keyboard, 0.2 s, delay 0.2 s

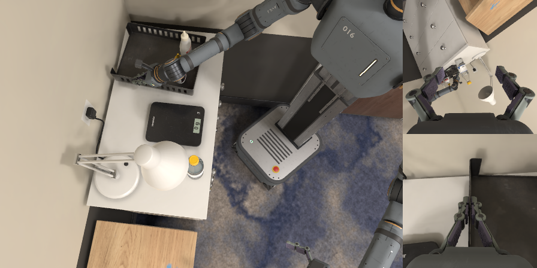R -261 1079 566, -73 67 17, 22 -1 98, 3. L 234 981 -91, -76 53 36, -61 -42 -67, 106. Camera 2077, 0 95 30, 100 0 0

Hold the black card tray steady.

R> d25 s6 x3
